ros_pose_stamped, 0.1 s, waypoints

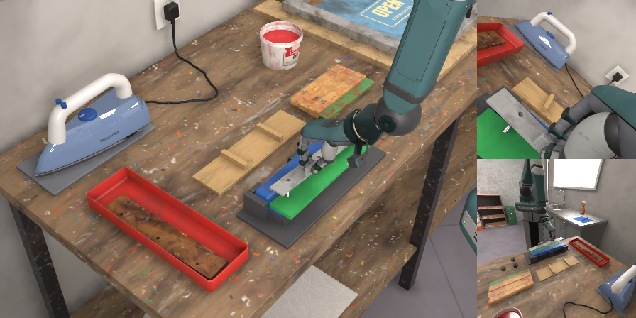R 423 327 104, 8 12 -99, 79 60 14, 0, tips 16 41 124, 21 55 125, 5 55 126. Base. Camera -442 640 955, 72 -14 -67, -20 -98 -1
pose: {position: {x: 0.4228, y: 0.3273, z: 0.1036}, orientation: {x: 0.442, y: 0.894, z: 0.071, w: 0.011}}
gripper: {position: 0.0000}
thumb: {thumb_x: 0.0157, thumb_y: 0.0410, thumb_z: 0.1236}
index: {index_x: 0.0214, index_y: 0.0547, index_z: 0.1250}
middle: {middle_x: 0.0047, middle_y: 0.0551, middle_z: 0.1257}
base: {forward: 0.0000, left: 0.0000, turn_left: 0.000}

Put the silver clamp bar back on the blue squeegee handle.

pose: {position: {x: 0.4243, y: 0.3250, z: 0.0976}, orientation: {x: 0.442, y: 0.894, z: 0.071, w: 0.013}}
gripper: {position: 0.0003}
thumb: {thumb_x: 0.0228, thumb_y: 0.0852, thumb_z: 0.0930}
index: {index_x: 0.0184, index_y: 0.0248, index_z: 0.1071}
middle: {middle_x: 0.0048, middle_y: 0.0373, middle_z: 0.1155}
base: {forward: -0.0001, left: 0.0000, turn_left: 0.000}
